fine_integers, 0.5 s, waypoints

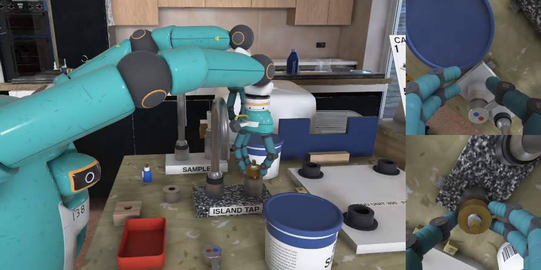R 562 10 1088, 0 -1 -100, -59 81 -1, 34, tips 0 -25 145, 12 25 146, -12 25 146. L 564 210 1157, 0 0 -100, -72 -69 0, 29, tips 0 23 146, 12 -23 147, -12 -23 147. Base. Camera 357 -698 1395, 10 95 -30, 99 -11 0
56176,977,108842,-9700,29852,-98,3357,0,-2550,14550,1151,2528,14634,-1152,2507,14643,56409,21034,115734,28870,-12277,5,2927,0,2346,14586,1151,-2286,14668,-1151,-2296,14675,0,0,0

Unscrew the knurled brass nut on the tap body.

56198,1176,108842,-22740,21625,-41,1748,0,-1564,14253,1151,1716,14444,-1151,1702,14468,56473,21075,115822,28870,-12279,6,2992,0,2377,14594,1151,-2315,14690,-1152,-2325,14697,4,-8,-1
